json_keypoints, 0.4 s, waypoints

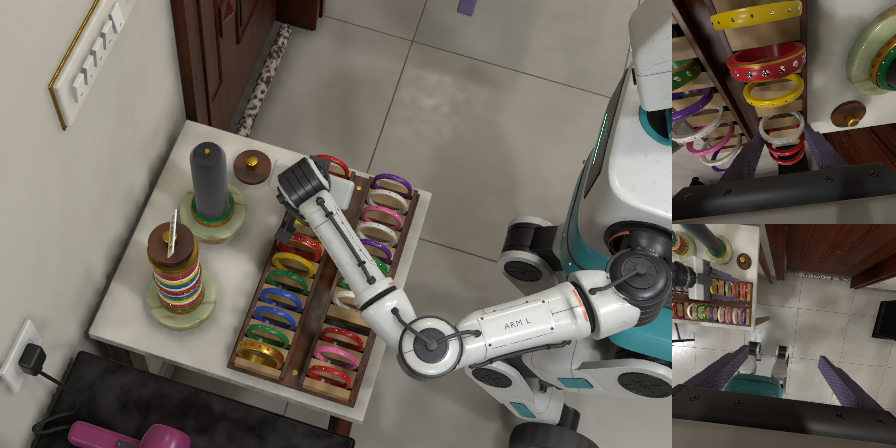R 408 -109 397, 0 0 -100, 0 -100 0, 128. L 555 133 47, 2 -50 -87, 100 3 0, 70. Base. Camera 337 941 1531, 10 -45 -89, -94 -33 6
{"right": {"points": [408.0, -108.8, 517.3, 408.1, -34.7, 397.3, 408.0, -182.7, 397.2]}, "left": {"points": [552.4, 192.3, 151.1, 599.7, 134.2, 47.1, 509.8, 131.3, 46.7]}, "base": [0.0, 0.0, 0.000]}

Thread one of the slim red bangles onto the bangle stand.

{"left": {"points": [552.3, 184.6, 191.2, 597.0, 130.8, 85.7, 516.1, 130.7, 82.5]}, "base": [-0.2, 0.0, 0.000]}
